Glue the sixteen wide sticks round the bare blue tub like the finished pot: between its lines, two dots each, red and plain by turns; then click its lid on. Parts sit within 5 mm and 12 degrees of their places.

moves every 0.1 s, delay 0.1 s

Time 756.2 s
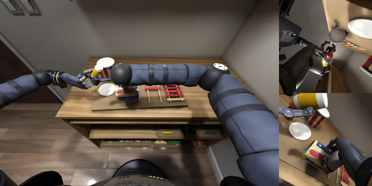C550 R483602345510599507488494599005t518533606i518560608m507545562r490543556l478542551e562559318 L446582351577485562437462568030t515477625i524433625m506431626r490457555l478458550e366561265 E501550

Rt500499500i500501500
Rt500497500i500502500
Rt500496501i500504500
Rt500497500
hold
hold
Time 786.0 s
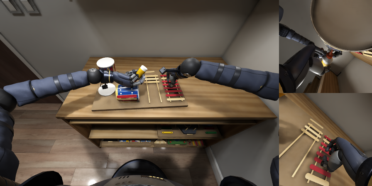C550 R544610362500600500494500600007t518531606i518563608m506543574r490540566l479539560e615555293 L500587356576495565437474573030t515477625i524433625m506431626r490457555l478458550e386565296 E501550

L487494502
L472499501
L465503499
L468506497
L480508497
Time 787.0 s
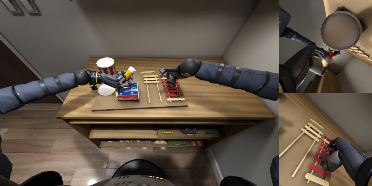C550 R544610362500600500494500600007t518531606i518563608m506543574r490540566l479539560e615555293 L485589356576495565437474573030t515477625i524433625m506431626r490457555l478458550e379565287 E501550

L494484501
L486478499
L472479497502500500500
R498499501 L460484495504500500500e483487477
R489500508500499499500 L453494494506500500500
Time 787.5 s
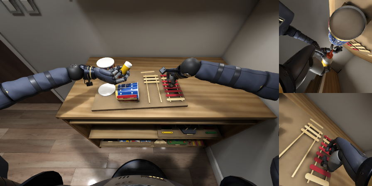C550 R544610362500600500494500600007t518531606i518563608m506543574r490540566l479539560e615555293 L478580356576495564437473573030t515477625i524433625m506431626r490457555l478458550e375561284 E501550

R478502517501497499500e482499517 L452503493507500500500
R467503525501496500500e472499524 L452509493507500500500
R461505530501496500500 L454509493507500500500
R461510530501496500500 L463507495506500501500
R465516526502496500500 L475504496504500501500
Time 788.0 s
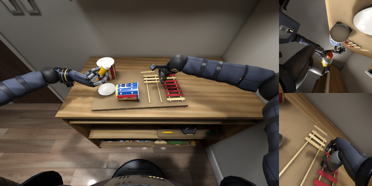C550 R532611372500600501489499599007t518531606i518563608m506543574r490540566l479539560e603555304 L453580352576487564437465569030t515477625i524433625m506431626r490457555l478458550e367558269 E501550

R479522516 L488502498
R493523506
R500515501
R501505500
hold
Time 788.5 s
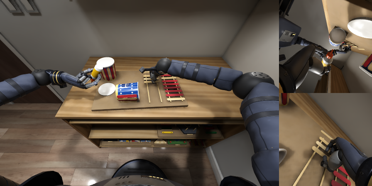C550 R521620380500600502485498599007t518531606i518563608m506543574r490540566l479539560e592561309 L446581351576485563437462567030t515477625i524433625m506431626r490457555l478458550e366558265 E501550

hold
hold
hold
hold
hold
R501505499
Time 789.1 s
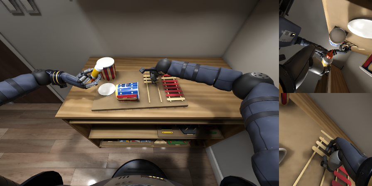C550 R521621380500600503485497599007t518531606i518563608m506543574r490540566l479539560e592561309 L446581351576485563437462567030t515477625i524433625m506431626r490457555l478458550e366558265 E501550

R501510499e499502500
R501509500
R500504500500500501500
hold
hold
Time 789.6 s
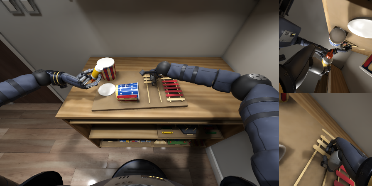C550 R522625379500600502486498599007t518531606i518563608m506543574r490540566l479539560e592563309 L446582351576485563437462567030t515477625i524433625m506431626r490457555l478458550e366558265 E501550

R500500500t500504500i500496500
Rt500505500i500495500
Ri501495500
Rt500500499i500498499
Rt500502497i500496497m500500498r500500498l500500498
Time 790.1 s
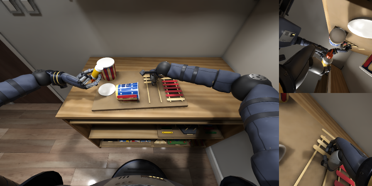C550 R522624380499600502486497599004t518533607i518561609m506543574r490540566l479539560e592563309 L446582351576485563437462567030t515477625i524433625m506431626r490457555l478458550e366558265 E501550

Rt500504497m500500497r500500497l501500497
R500498500i501496498m500500497r500500497
R500488498t500505498i501495498m500500497r500500497l501501497
R500476495501500500500m500500497r500500497
R499467485504501499500m500500497r500500497l500500498
